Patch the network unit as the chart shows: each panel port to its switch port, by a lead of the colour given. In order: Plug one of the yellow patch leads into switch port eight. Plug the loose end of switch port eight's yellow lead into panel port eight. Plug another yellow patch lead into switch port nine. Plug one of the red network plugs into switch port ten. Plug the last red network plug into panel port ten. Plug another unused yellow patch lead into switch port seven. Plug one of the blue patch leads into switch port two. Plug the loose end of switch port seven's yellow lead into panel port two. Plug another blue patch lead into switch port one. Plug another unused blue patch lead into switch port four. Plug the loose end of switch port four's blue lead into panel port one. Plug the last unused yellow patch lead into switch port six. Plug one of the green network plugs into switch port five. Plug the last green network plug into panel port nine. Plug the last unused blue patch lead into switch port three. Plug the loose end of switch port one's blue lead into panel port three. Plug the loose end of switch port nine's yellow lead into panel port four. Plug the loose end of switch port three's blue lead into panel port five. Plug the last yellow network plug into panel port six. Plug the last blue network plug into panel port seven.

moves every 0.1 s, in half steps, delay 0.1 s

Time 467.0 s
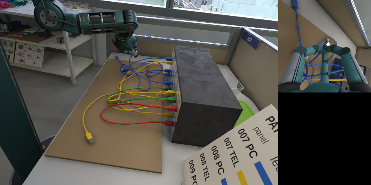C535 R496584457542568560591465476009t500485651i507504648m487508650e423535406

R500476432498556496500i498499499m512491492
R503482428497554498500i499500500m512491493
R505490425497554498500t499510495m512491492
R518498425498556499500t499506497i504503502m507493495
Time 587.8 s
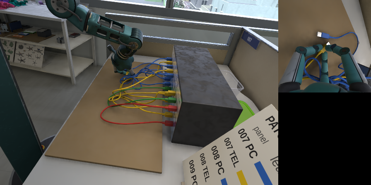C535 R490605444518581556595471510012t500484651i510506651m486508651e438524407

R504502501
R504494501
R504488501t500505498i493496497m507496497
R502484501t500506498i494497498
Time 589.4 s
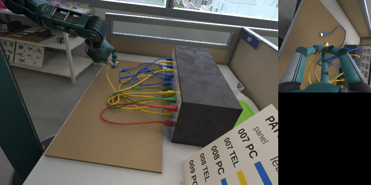C535 R473586431546569556589464471006t500485652i502501648m487508652e403524409

R519456424497558500500t500510495i494496496m513492493
R539458424497558500500t500511495i493496496m514492492
R552460421498558499500
R561464423501556498500t500509496i497498498m512493494
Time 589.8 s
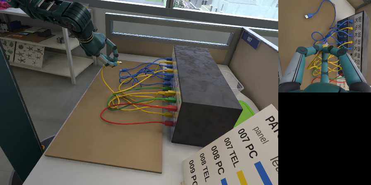C535 R479577414565569531569463438004t500485652i501501648m487508652e397522418

R577476431501552498500t500507497i499500500m509494495
R594490442500548497500t500507496
R604498452500542497500t500508496i498499499m510494494
R609502459500538500500t500509495i497498498m512493493
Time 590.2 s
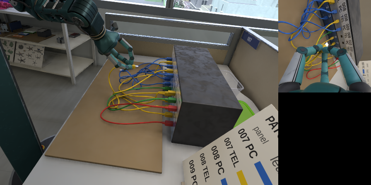C535 R497572400573568505541463417005t500485652i501501648m487508652e403524415

R612506468500528500500t500511495i495497497m513492492
R609512479500518500500t500511494i495497496m514491491
R585524486500510500500m514491492
R557534492m513491492
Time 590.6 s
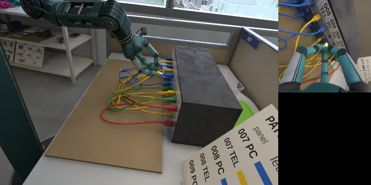C535 R520574393572568491524463410004t500485652i501501648m487507652e418526406

R531530496
R514518498
R504508501t500509496i497498499m511492494
Rt500507497i499500500m509494495
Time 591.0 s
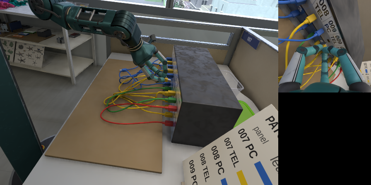C535 R526580392572568491524463410004t500485652i501501648m487507652e426526403

R500502500m509494495
Rm509493494
Rm509493494
Rm509493494
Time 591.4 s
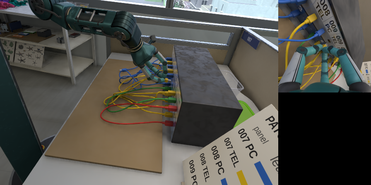C535 R526580392572568491524463410005t500485652i501501648m487508652e426526403

Rm509493495
Rm509493495
R502500501500500497500m509493495
R504502501497502490500m509493495
R504504501500502484500m509493495
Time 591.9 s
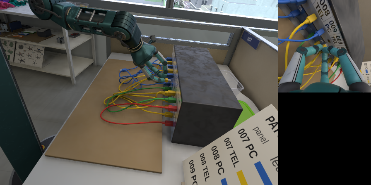C535 R526580392573568491523463410005t500485652i501501648m487508652e426526403

R504504501499500482500m509493495
R506502499498500486500m509493495
R506502499499502492500m509493495
R508500499m509492495
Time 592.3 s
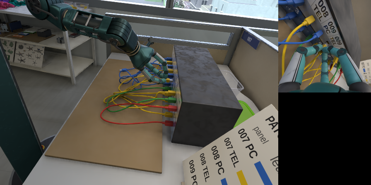C535 R527580392580559489518459410005t500485652i501501648m487508652e423526404

R511500499500500500500m509492495
R511500499i500499500m509492495
R511500499m509492495
Rt500509496i498499499m510491494
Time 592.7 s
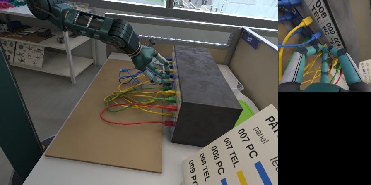C535 R529581392580558489517459410005t500485652i501501648m487508652e425526403

R508498499t500510495i497498498m512490493
Rt500511494i495497496m513490491
Ri496497497m513490492
Ri496497497m513490492
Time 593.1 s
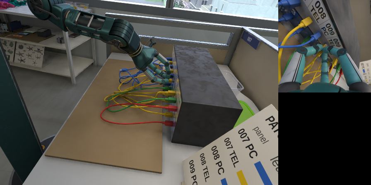C535 R530581392580558489517459410004t500485652i501501648m487507651e425526403

Ri496497497m512490492
Ri496497497m512490492
Ri496497497m512490492
Ri496497497m512489492
Rm512489492
Rt500512494i494496496m514488491
Rt500513494i494496496m515488490
R507500498i494496496m515488490
R510500497i494496496m515488490
Ri494496496m515488490
R508500499i494496496m515488490
Ri494496496m515488490
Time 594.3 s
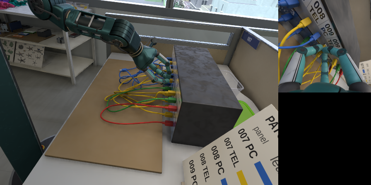C535 R530580392580558489517459410004t500485652i501501648m487507651e426526403

Ri494496496m515488490
Ri494496496m515487490
Ri494496496m514487490
Ri494496496m514487490
Rt500509496i496497497m510491494
R503500500t500502499i499499499m502498499
R498500499t500499500i501500500m499500500
R494504501t500499500i502501500m499501500
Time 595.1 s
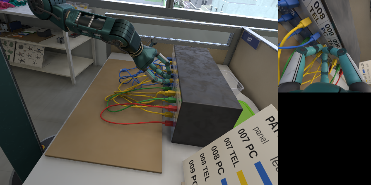C535 R530580392581558489517459410005t500484652i501500647m486508652e426526403

R492508501500498500500t500498500i503502501m499501500
R489508501t500498500i503502501m498501500
R487508500m499501499
R489508501
